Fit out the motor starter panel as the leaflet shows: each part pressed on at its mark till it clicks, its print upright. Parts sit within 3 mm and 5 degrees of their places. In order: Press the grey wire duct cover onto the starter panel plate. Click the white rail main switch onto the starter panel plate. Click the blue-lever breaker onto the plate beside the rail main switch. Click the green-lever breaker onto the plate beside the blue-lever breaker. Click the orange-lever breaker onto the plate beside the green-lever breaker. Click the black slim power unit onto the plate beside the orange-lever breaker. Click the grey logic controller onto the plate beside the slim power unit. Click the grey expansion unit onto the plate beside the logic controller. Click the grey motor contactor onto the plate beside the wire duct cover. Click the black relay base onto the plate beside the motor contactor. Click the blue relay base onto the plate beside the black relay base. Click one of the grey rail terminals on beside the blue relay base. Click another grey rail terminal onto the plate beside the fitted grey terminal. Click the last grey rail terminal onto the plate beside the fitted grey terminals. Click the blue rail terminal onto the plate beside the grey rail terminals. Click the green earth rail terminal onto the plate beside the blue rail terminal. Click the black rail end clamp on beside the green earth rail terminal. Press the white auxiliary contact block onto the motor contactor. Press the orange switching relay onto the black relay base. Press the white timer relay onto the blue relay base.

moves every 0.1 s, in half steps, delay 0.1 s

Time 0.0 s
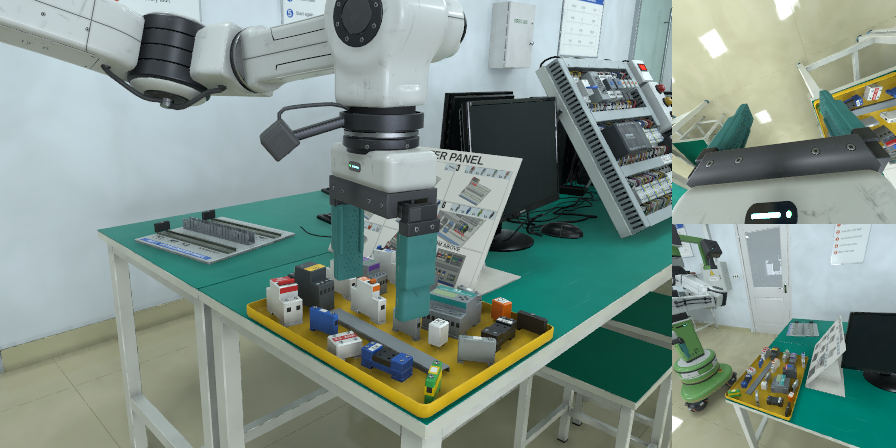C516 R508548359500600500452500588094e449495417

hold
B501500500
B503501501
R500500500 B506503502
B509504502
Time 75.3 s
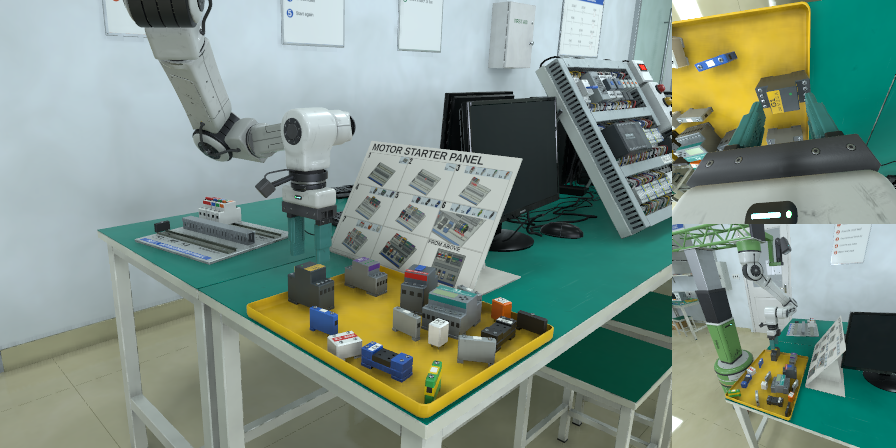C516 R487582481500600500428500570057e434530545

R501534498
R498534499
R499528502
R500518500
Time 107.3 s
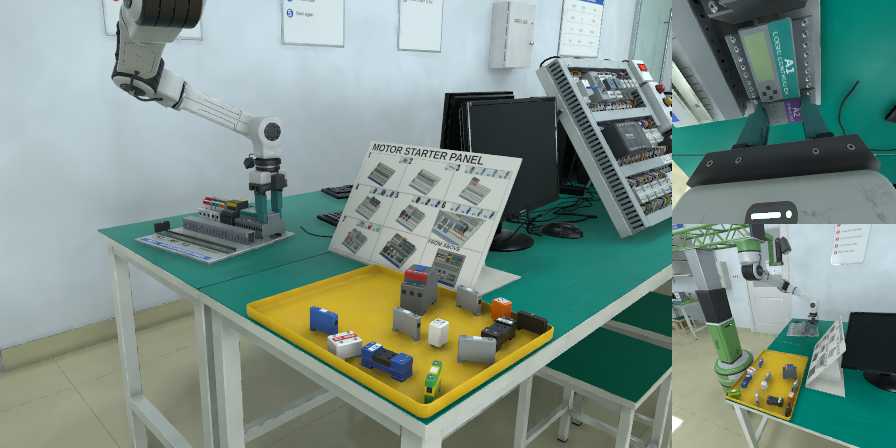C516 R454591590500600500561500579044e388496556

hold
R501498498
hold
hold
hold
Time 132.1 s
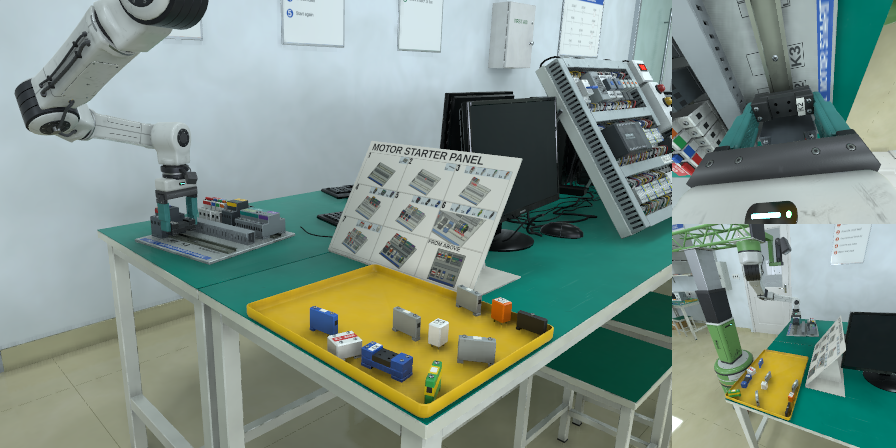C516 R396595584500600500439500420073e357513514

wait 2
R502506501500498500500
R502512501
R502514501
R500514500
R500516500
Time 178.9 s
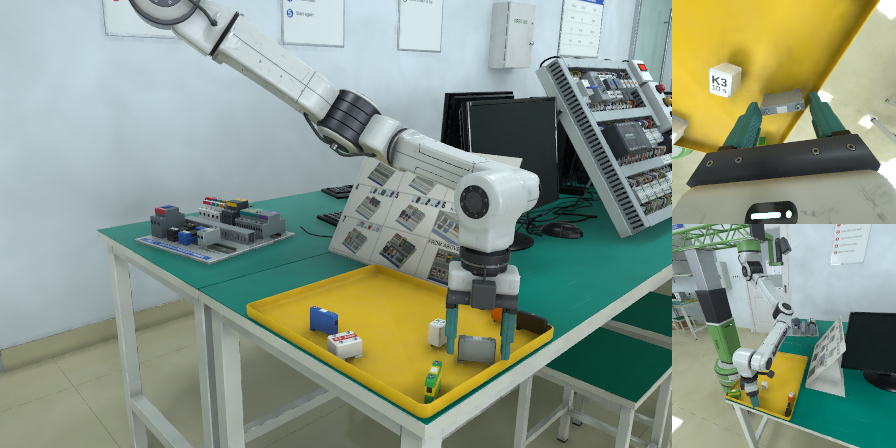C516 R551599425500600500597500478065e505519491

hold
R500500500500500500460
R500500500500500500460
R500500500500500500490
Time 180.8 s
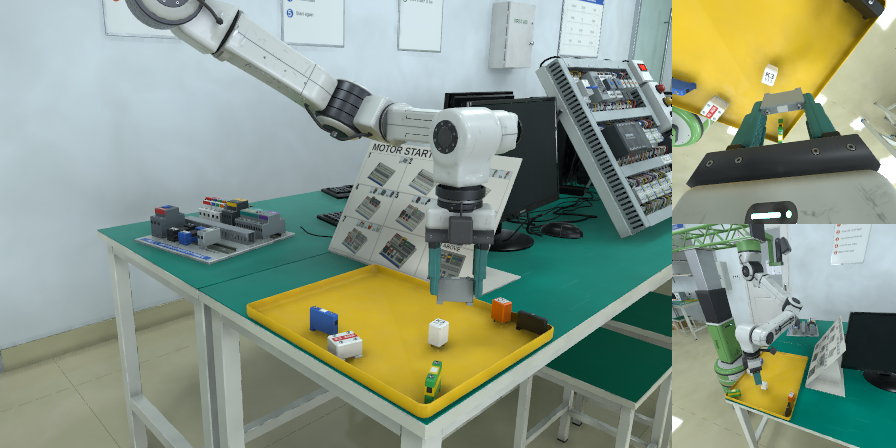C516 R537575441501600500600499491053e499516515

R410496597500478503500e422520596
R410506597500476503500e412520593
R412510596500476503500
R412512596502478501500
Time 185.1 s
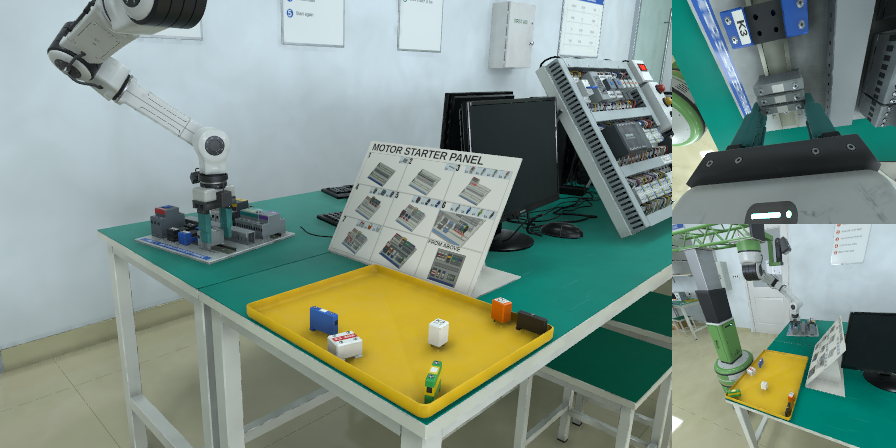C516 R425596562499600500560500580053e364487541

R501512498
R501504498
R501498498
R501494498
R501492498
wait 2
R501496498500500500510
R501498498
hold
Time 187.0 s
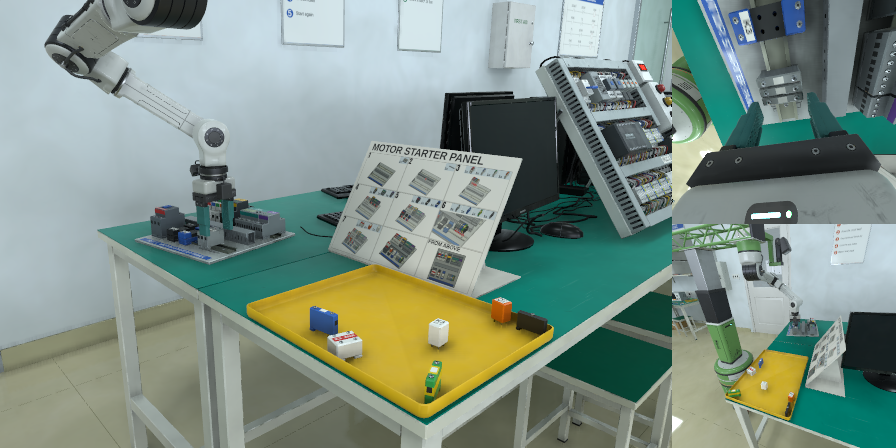C516 R426588561500600500559500581063e362481541

R537442439500476500500
R555470412500464500500
R565492398498458499500
R568502395500458500500
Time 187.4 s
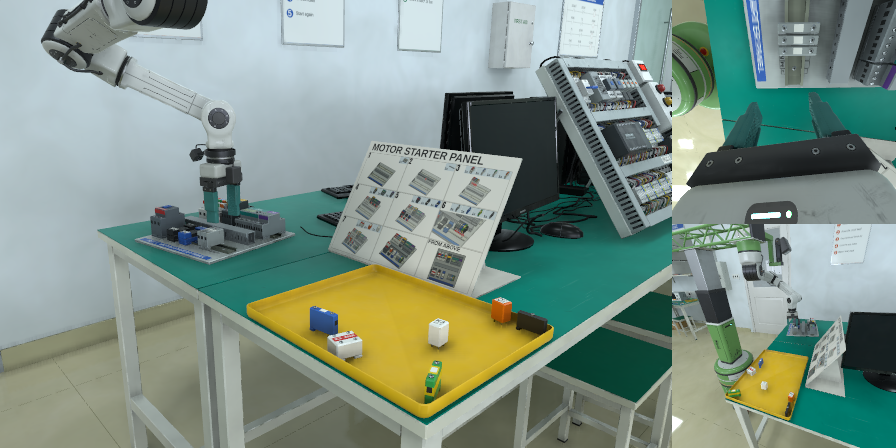C516 R436580545500600500539500592067e362484540

R569506393499456502500
R570506392499456502500
R569506390500456500500
R569506390500456500500
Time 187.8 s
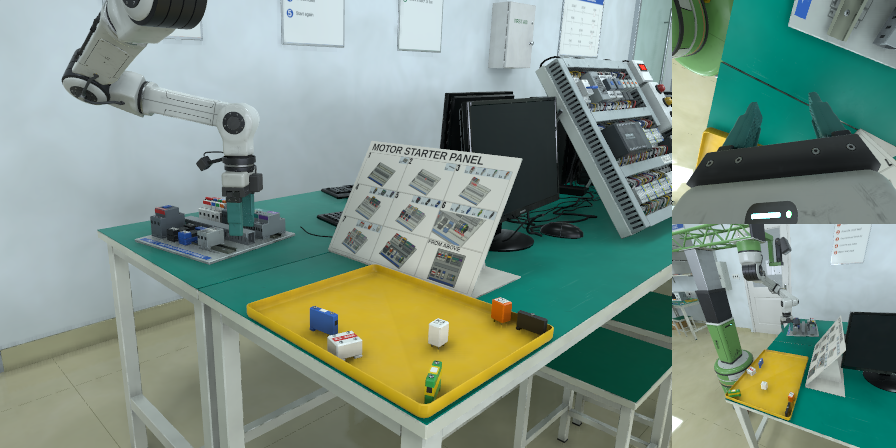C516 R453581519500600500504500600067e372505540

R567506392500456500500e573624465
R567506392500456500500e582624452
R569504393500456500500e600604467
R570504392500456500500e623578496
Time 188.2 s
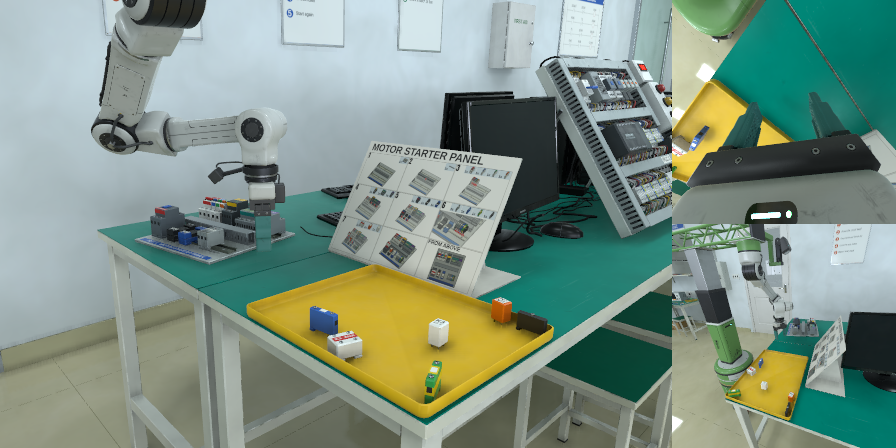C516 R467582497500600500472500596067e390530533

R567506392500456500500e639560504
R567506392500456500500e643554494
R569508393498456499500e641548474
R566508393498456499500e633542459
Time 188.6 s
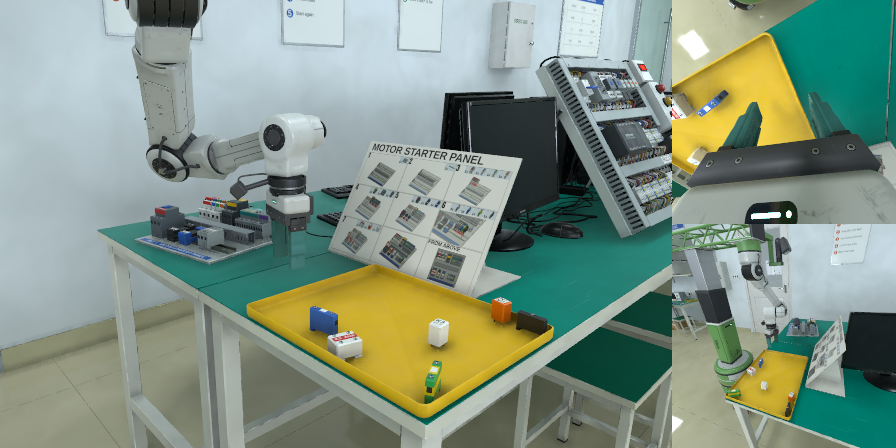C516 R480584477500600500446500584067e420542531

R561510402500460500500e616534452
R553512414500466500500e597524452
R544516427498472499500e577514461
R536518444498476499500e560508470
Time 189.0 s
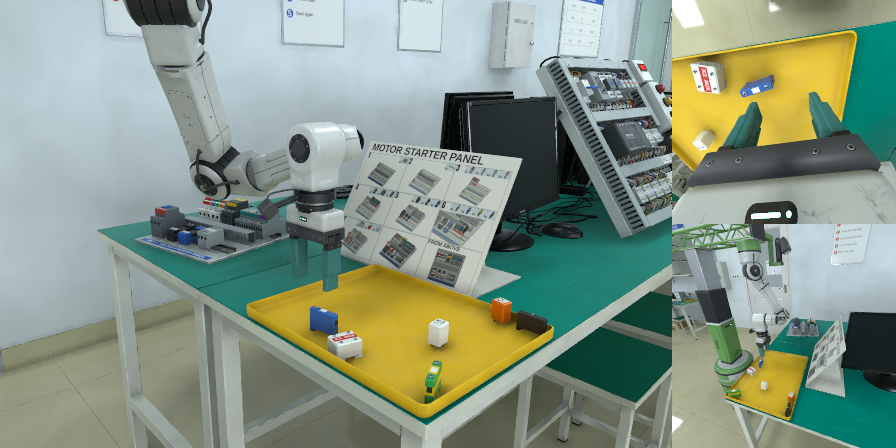C516 R492586458499600500427499568067e441548521

R525518466500486497500e539500486
R513516485500494497500e520496499
R505510497e509496505
R501504498e502498504
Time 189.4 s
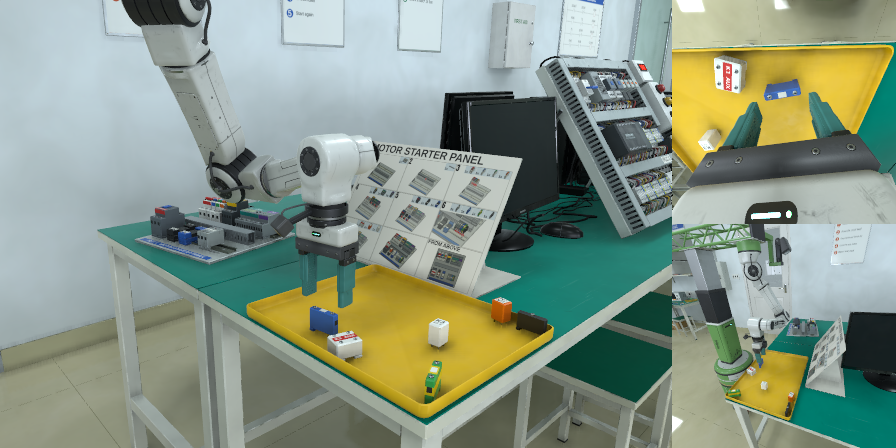C516 R495590453500600500422500563067e447548519

hold
hold
hold
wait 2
R500512500500498500500
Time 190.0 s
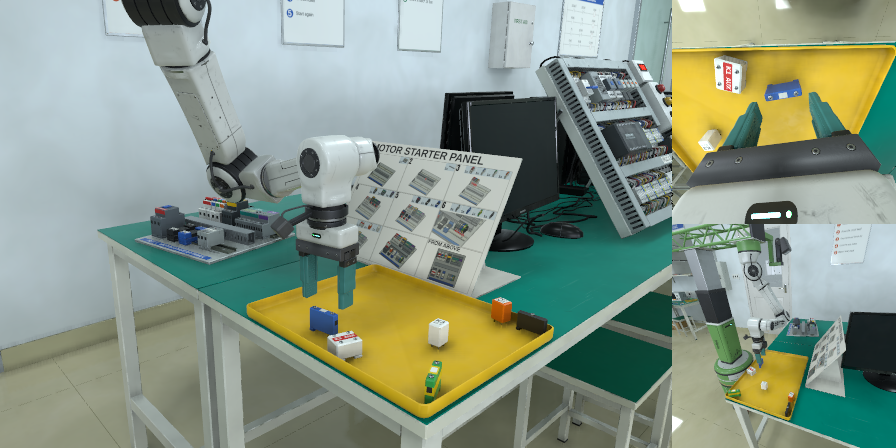C516 R495590453500600500422500563067e447548520

R500524500
R500532500
R499534502
R500528500
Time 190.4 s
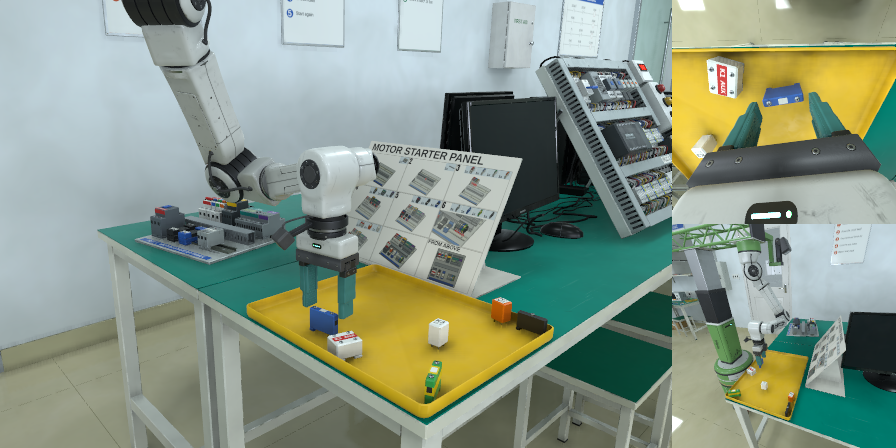C516 R495596453500600500422500562067e446548520

R498516499
R498506499
R500502500
hold
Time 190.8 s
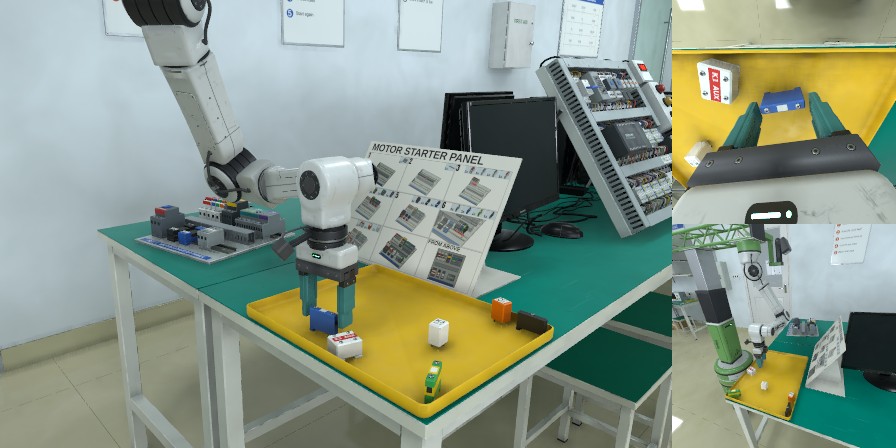C516 R495598453500600500422500562067e445548520

R500500500499500502460
R500500500499500502460
R500500500500500500460
hold
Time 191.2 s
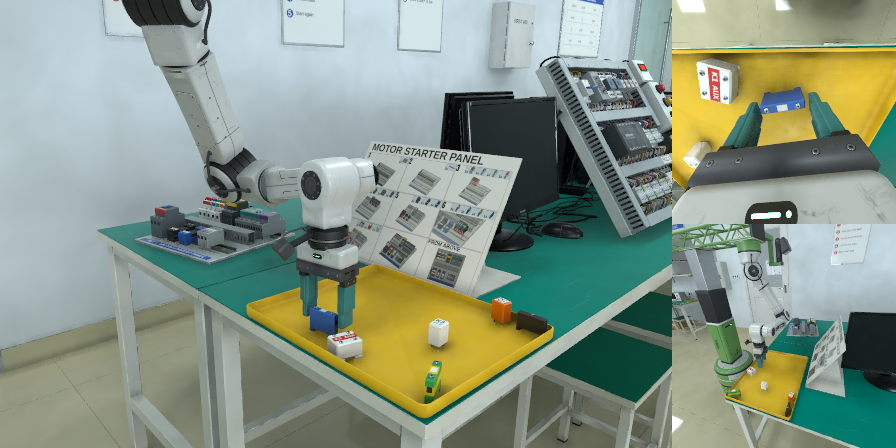C516 R495599453500600500422500562057e445548520

R498500499500500500460
R498500499500500500490
R500500500500500500490
R500500500500500500490
hold
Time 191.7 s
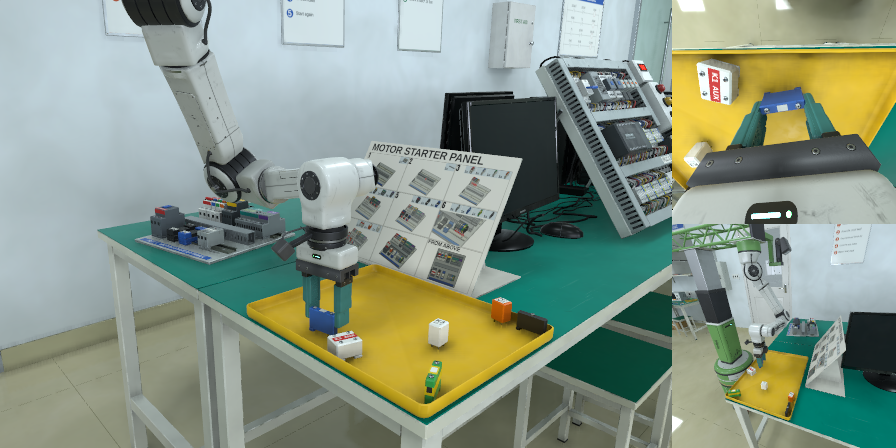C516 R495599453500600500422500562053e445548520

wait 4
Re494506492
Re476514479
Re465520470
Re464520466
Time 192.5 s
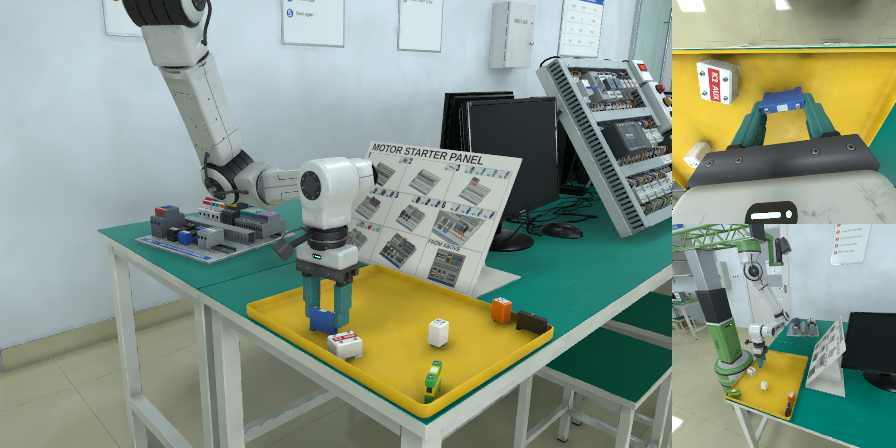C516 R495599453500600499422500562053e441550517

Re465518464
Re468516464
Re471514467
Re474514466
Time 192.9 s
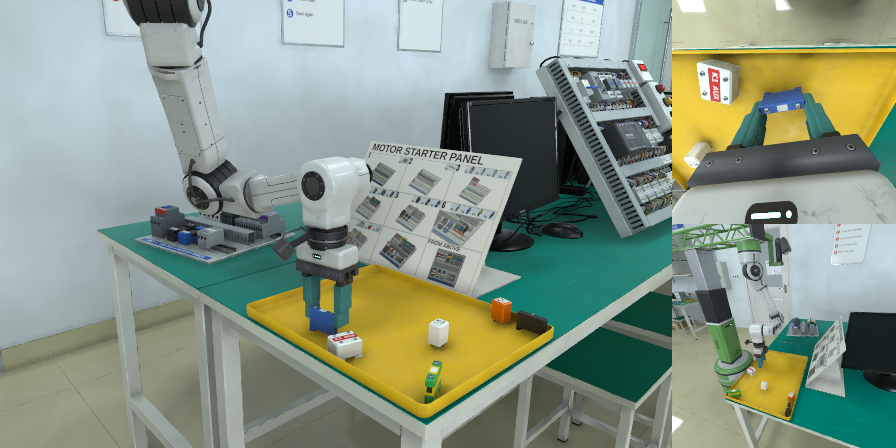C516 R495599453500600500422500562053e434554509

Re475512468
Re477510469
R499490504500502500500
R494472513500504500500e490500499
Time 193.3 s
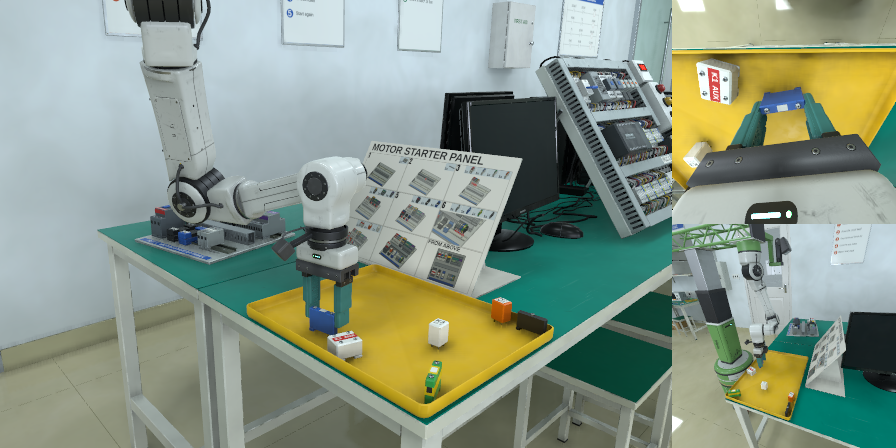C516 R495598453500600499422500562053e430556504

R479462537500514500500e484490531
R459464565500528500500e470474572
R444472589500538500500e455456604
R436480601500542500500e443440617
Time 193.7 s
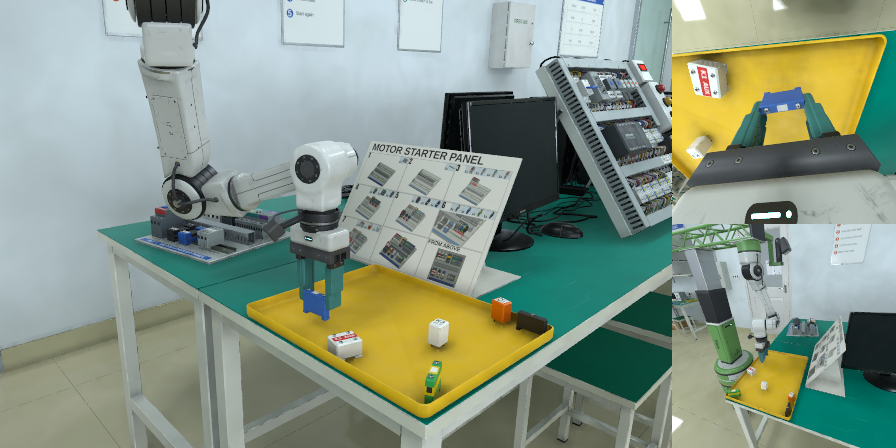C516 R487591466500600500434501575053e423550517

R435488605500544500500e435424618
R434494607500544503500e430410611
R434496607500544503500e425396602
R434496607500544500500e421386591
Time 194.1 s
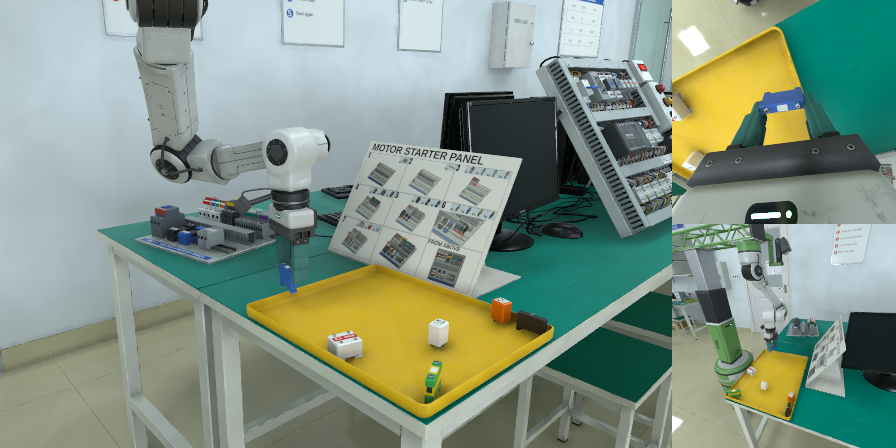C516 R473589488500600500462500592053e409532541

R434496607500544500500e422378578
R434496607500544500500
R434496607500544500500
R434498607500544500500
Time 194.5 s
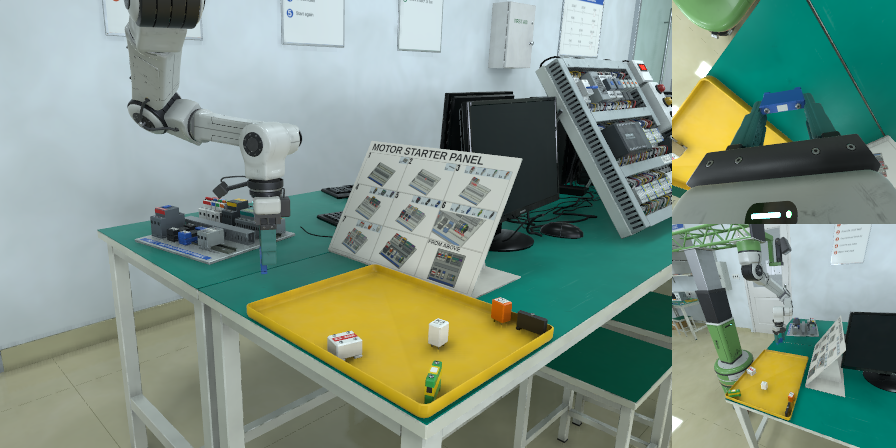C516 R459588511500600500494500600053e393505555

R434498607500544500500
R433498608500546500500e450386509
R434496610500546500500e430422479
R434498607500544500500e422450462
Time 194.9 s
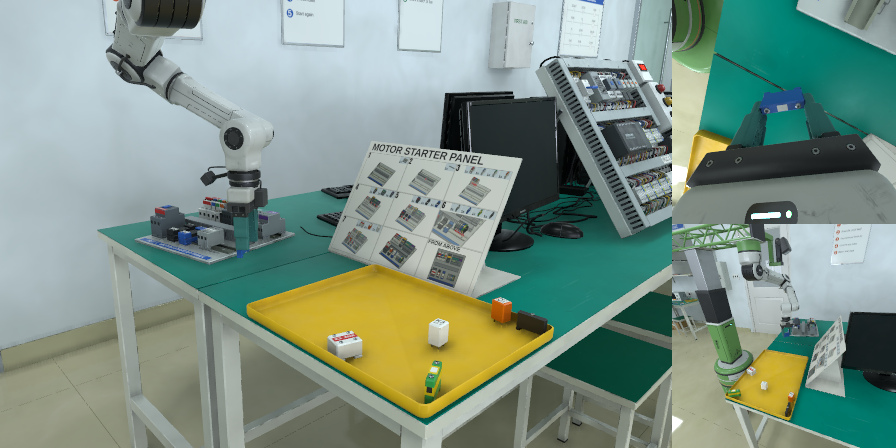C516 R446588531500600500522500597053e381482556

R436502601501542498500e436466461
R443504591501540498500e445484460
R452508577500534500500e452510458
R459512565500528500500e465516467
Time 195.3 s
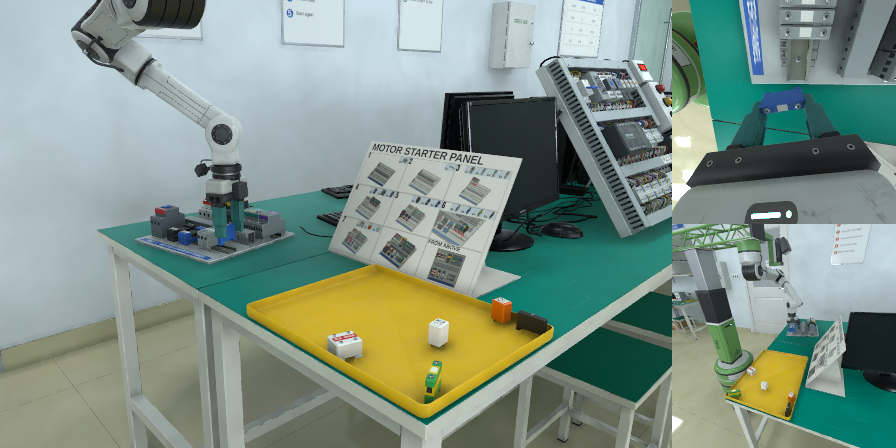C516 R434588551500600500550500587053e368478548

R471516546500520500500e478522476
R483516525503512500500e484522481
R492512509e492518488
Re498508496
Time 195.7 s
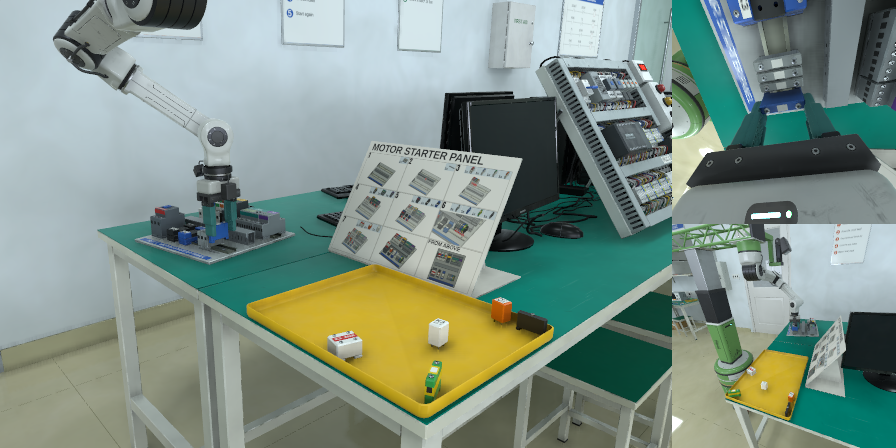C516 R428592559500600500560500580053e365482544

hold
R501500498
hold
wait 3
R499504504499502502500
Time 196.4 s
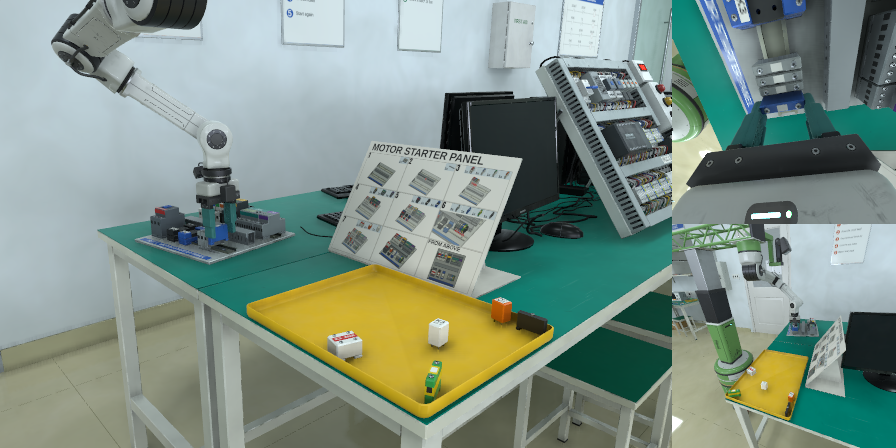C516 R428592559500600500560500580053e365482544

R496510507
R497514503
R499514502
R500516500
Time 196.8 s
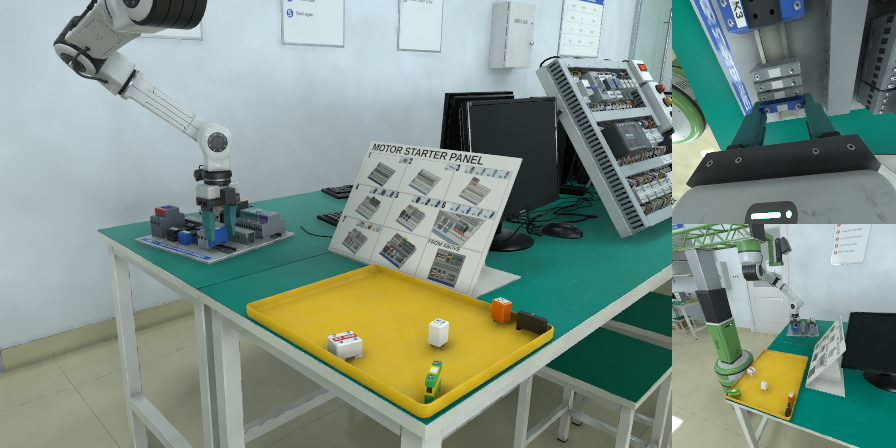C516 R428595560499600500561501579053e366484544

R500518497
R500518500
R500518500
R500520500
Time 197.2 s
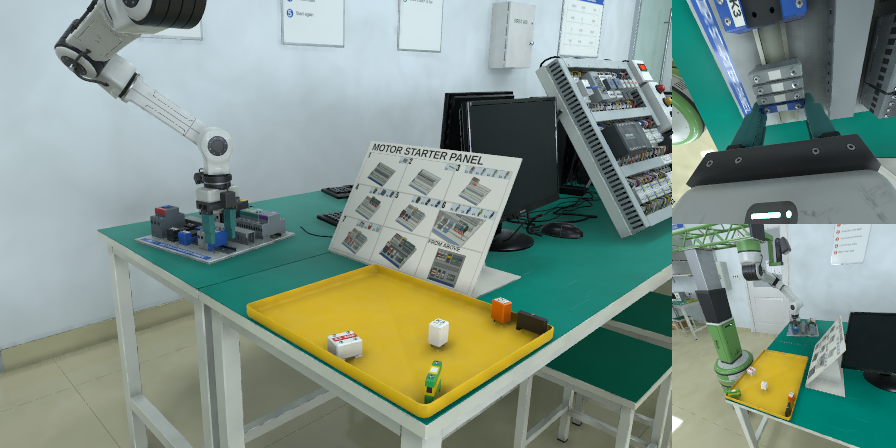C516 R428596560499600500561500580053e366485544

R500518500
R500512500
R500504500
R500498500
R502494501
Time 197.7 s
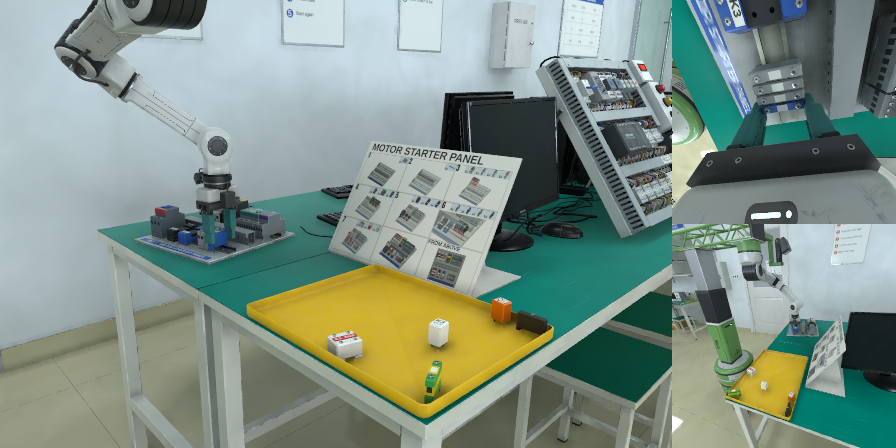C516 R428596560499600500561500579053e366485544

hold
hold
R502496501498500499510
R502498501
R502500501
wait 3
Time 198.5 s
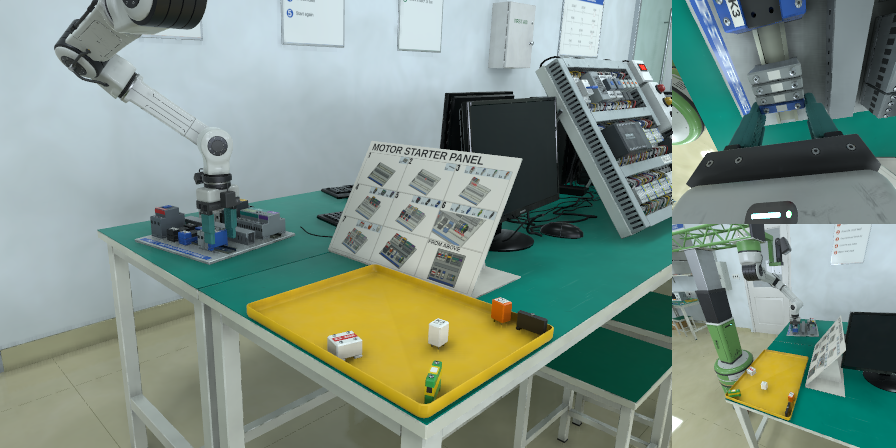C516 R428596560500600500561500579063e366485544

hold
hold
hold
R500476500
R501450498
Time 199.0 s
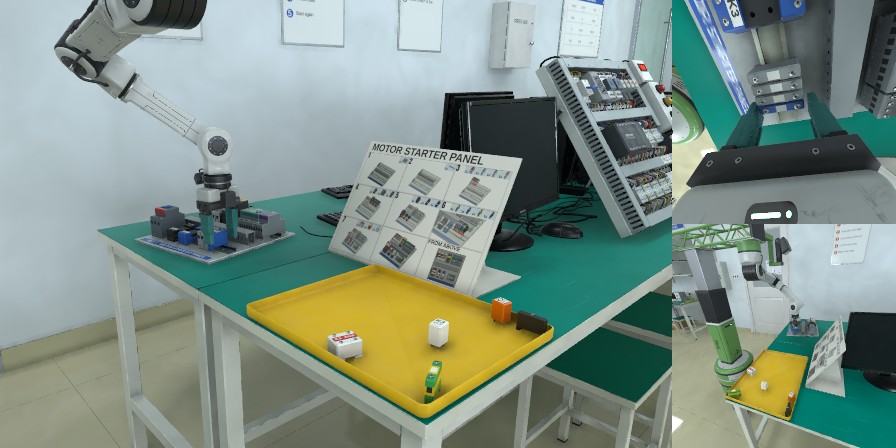C516 R428595560500600499561501580063e366484544

R506418490
R517400478500498500504
R533406449
R551428423500496500500
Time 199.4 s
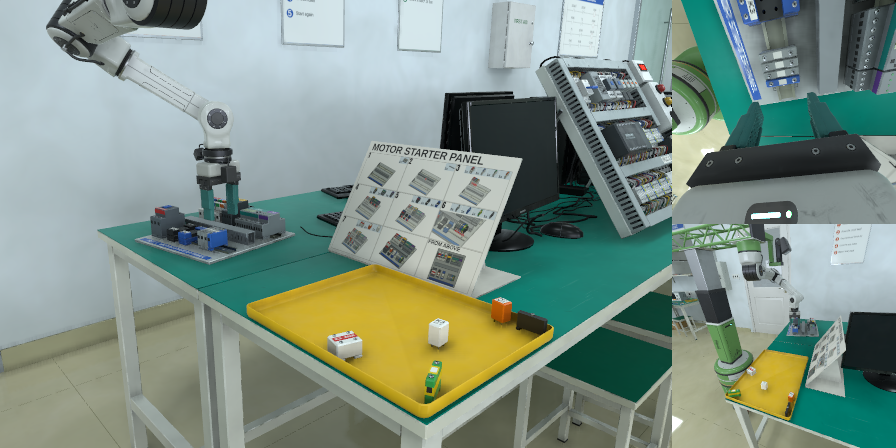C516 R433574553500600500560500580064e363472544

R564460402500496500500
R572488393499494502500
R574504390497494500500
R573510391500494500500
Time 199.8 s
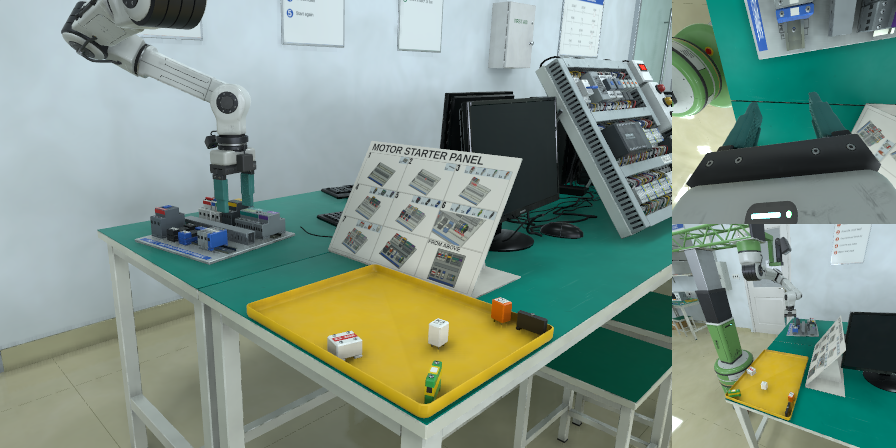C516 R448572531500600499556501583067e372480550

R572510390500496500500
R573510389500496500500
R573510389500494500500
R573512391500494500500
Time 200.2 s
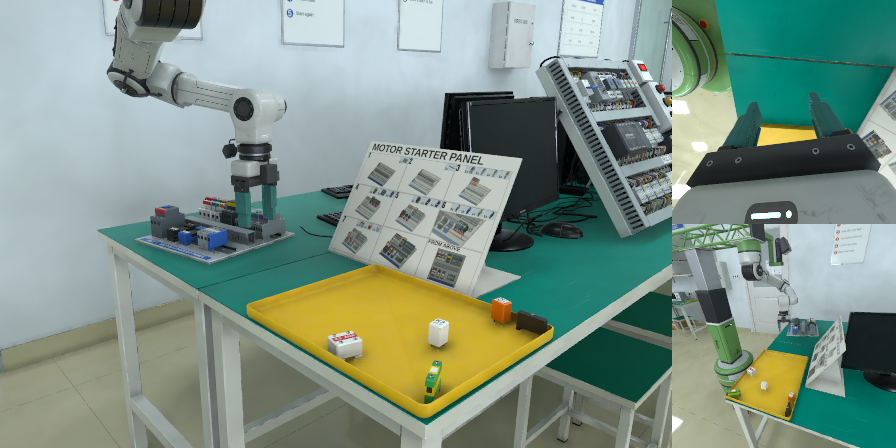C516 R463574508500600500553500585067e393502556

R573512391500494500500e630620478
R572510390500494500500e632616458
R573510389500494500500e631608441
R573510391500496500500e625598426
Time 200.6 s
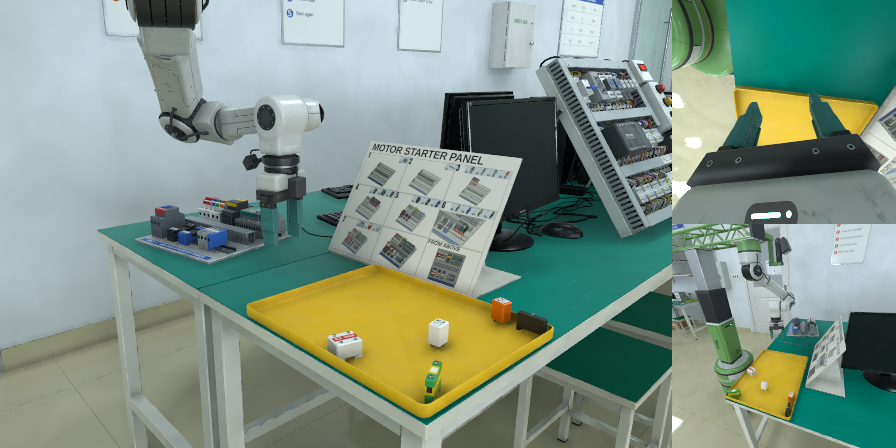C516 R477576488500600500550500587067e421526549

R572510390500496500500
R572510390500494500500
R574510390498494499500
R573510391500494497500
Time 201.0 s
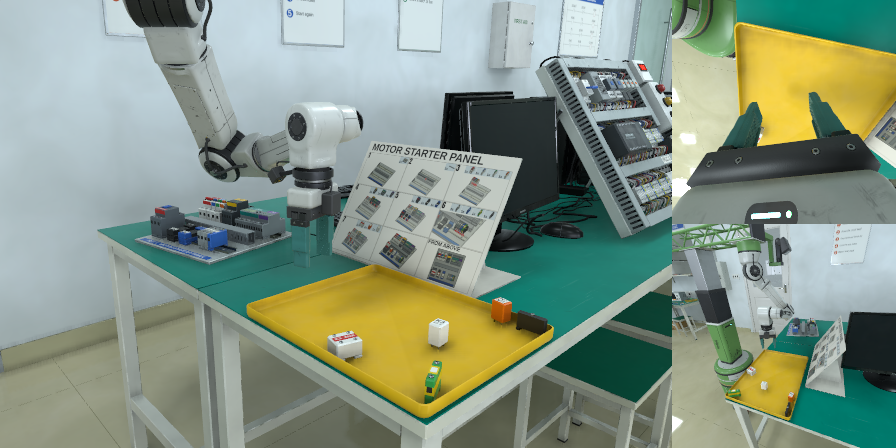C516 R493578465499600499546501589067e445543528

R569510399
R563510406501496498500
R560510412498496499500
R559508414498496499500e564500429
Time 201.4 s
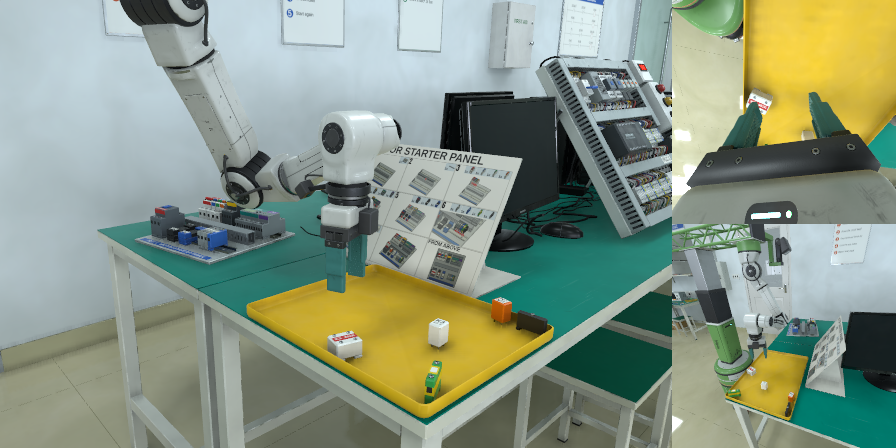C516 R506581444499600500543501590067e459550506

R561508415500496497500e592474455
R566508409500496497500e621446470
R572508401498496496500e626434458
R576508397498494496500e605442434
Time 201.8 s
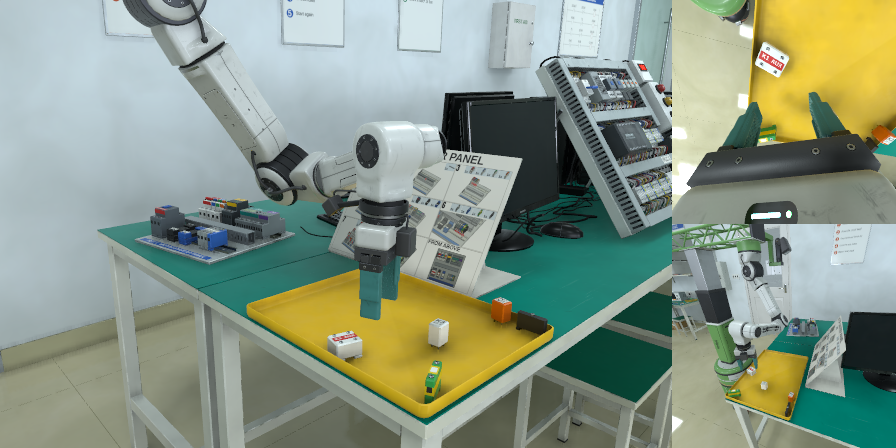C516 R521583422499600501540500592067e482541497

R575512398497494497500e576454418
R565516413497496497500e554464422
R551520433e535472438
R534520458
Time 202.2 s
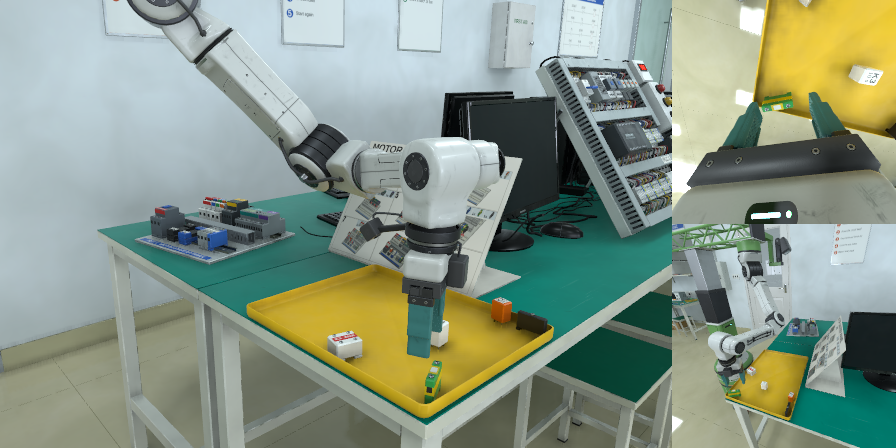C516 R531587406498600501538500593067e494533480

R521516481
R512508495497498497500
hold
hold
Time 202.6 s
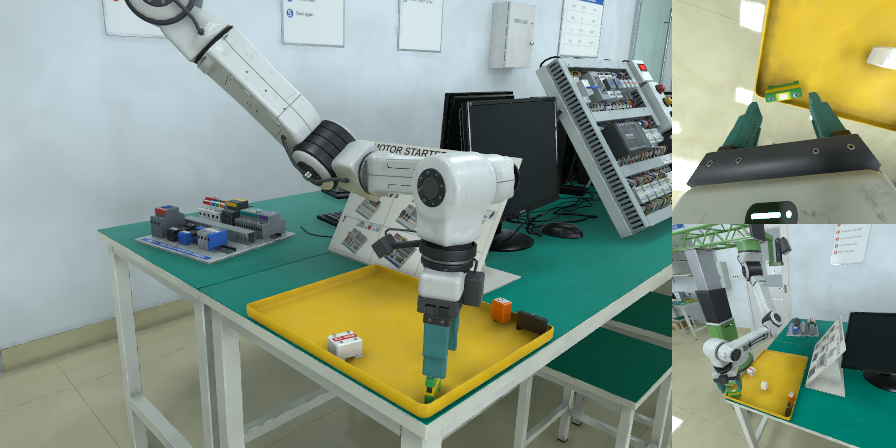C516 R533590404499600500537501593067e495532478

hold
R502500501
hold
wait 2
R500512500501500498500
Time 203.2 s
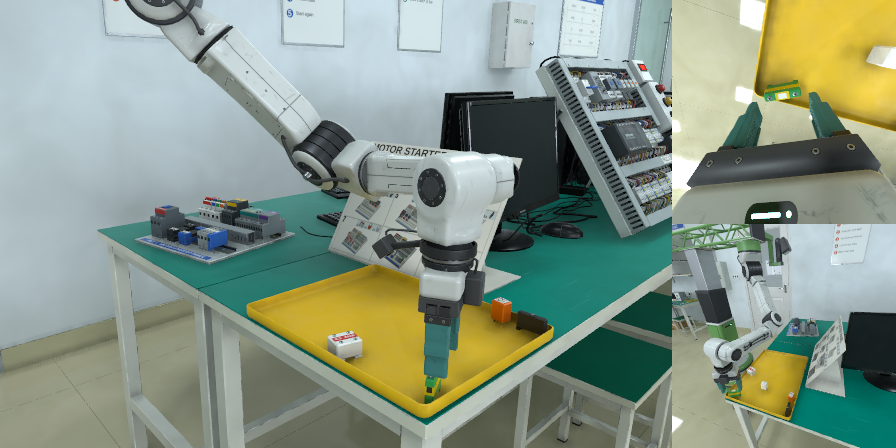C516 R533590404500600499537501593067e495532478

R500524500
R498534499
R500534500
R500526500
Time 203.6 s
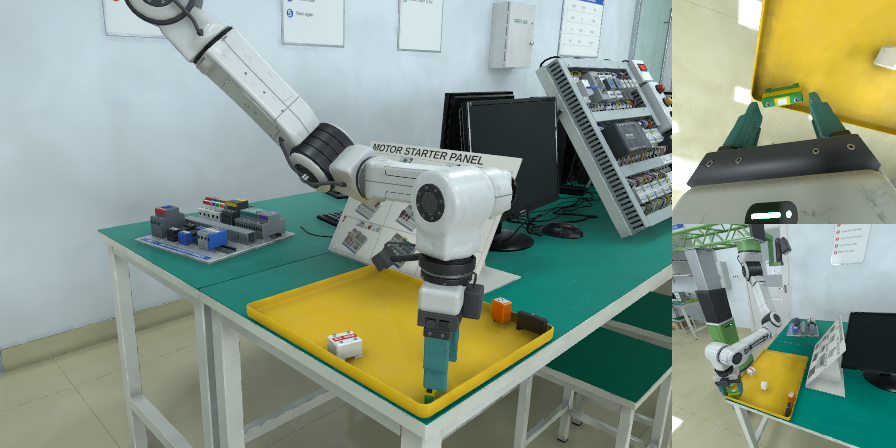C516 R533597404500600500537500593067e493534477

R500516500
R500508500
hold
hold
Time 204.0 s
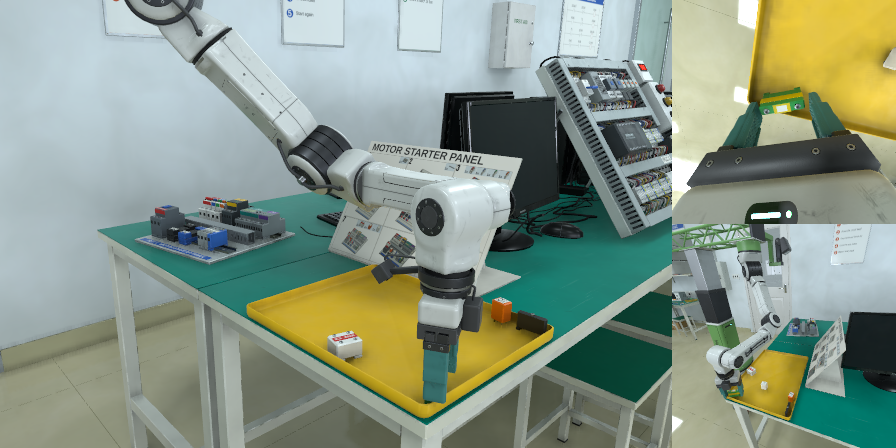C516 R533598404500600500537500593067e493534477

R500500500500500500460
R500500500500500500460
R500500500500500500460
hold
R500500500500500500460
R500500500500500500490
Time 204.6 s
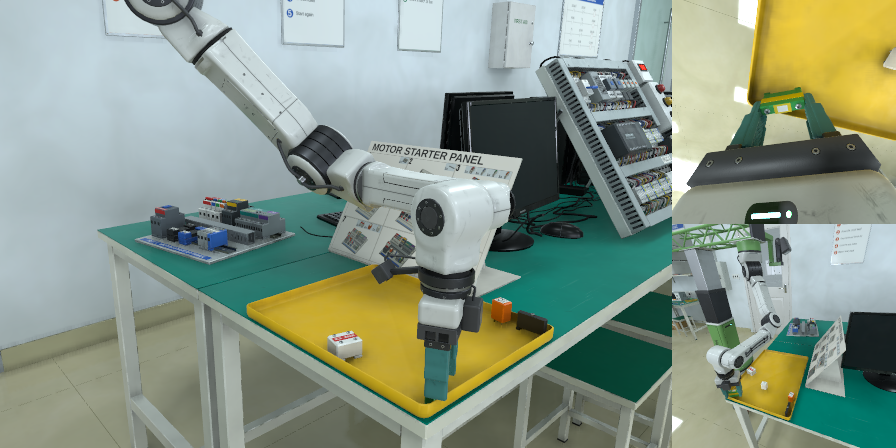C516 R534599404500600500537500593053e493534477

R500500500500500500490
R500500500500500500490
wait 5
Re491508495
Re482516490
R498496499
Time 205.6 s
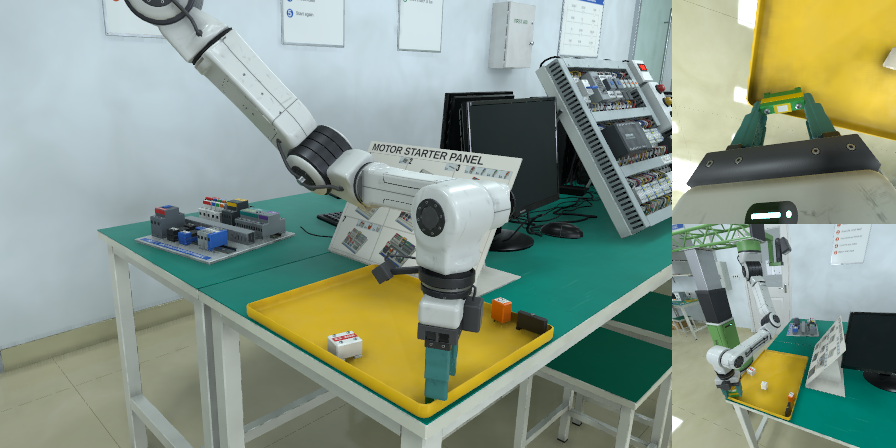C516 R534599404500600500537500593053e491536476

R496478505
R490458518
R471450546500502500500
R450452576500504500500
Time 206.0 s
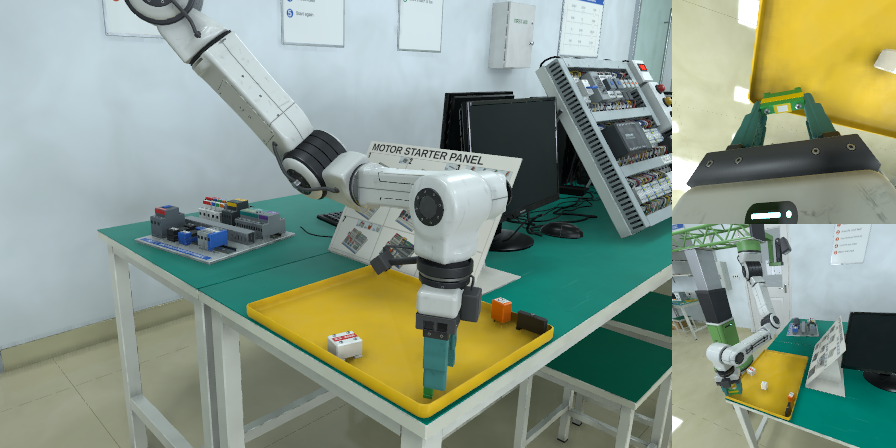C516 R531591408501600500537500593053e488538481

R437466597502506501500
R431480604502506501500e422540583
R432490603502504501500e422530581
R436496595502504501500e428520580
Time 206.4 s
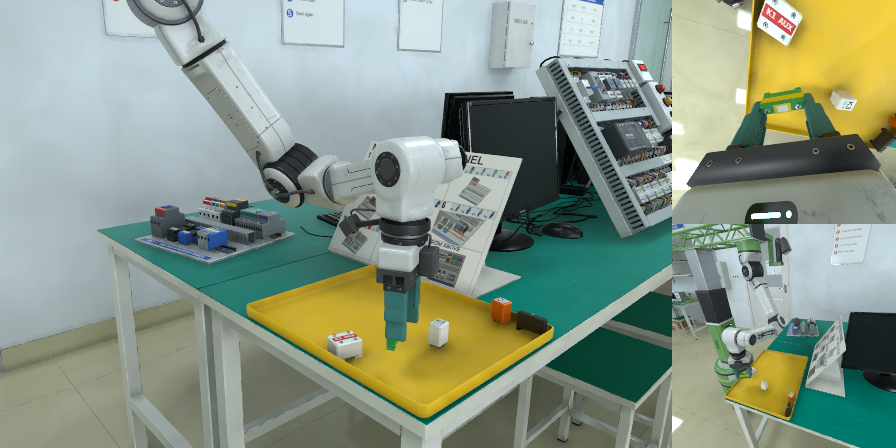C516 R519586427502600499540500592053e472546498

R438500592502506504500e430510577
R438500592502506504500e431502580
R439500595502506501500e432490587
R433502601502506501500e432476603
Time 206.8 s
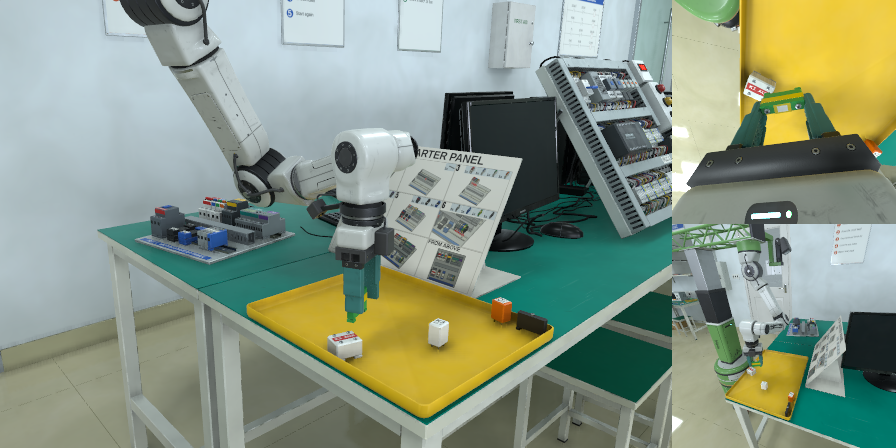C516 R504586448501600499544500590053e457547515

R427502609
R424502612502506504500
R424502612500506503500
R426502613500506503500
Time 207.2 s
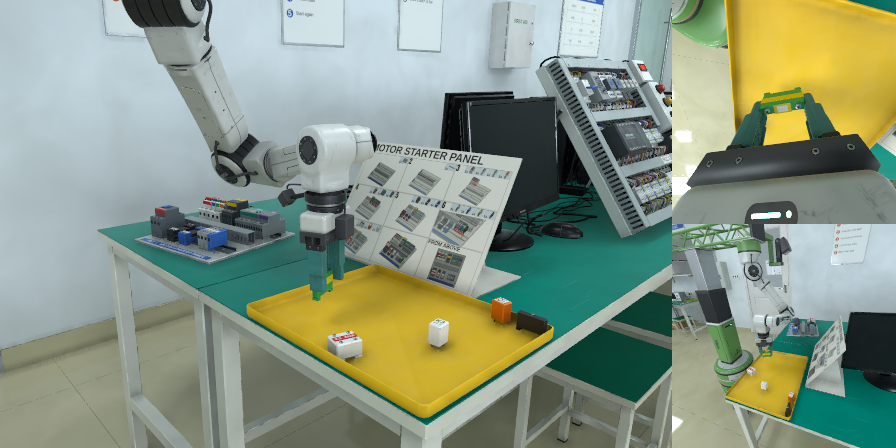C516 R489586471501600500548500588053e441536538

R426502613502506501500
R426502610502506501500
R426500610500506503500
R427500611499506502500
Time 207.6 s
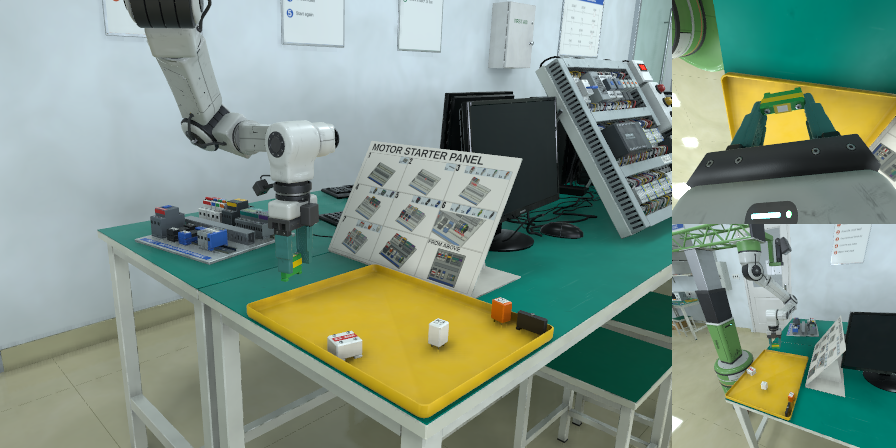C516 R475587491501600500551499586053e418517556

R428500610e383394534
R427500609500504500500e391394519
R427500609502506501500e404394510
R428500610502506501500
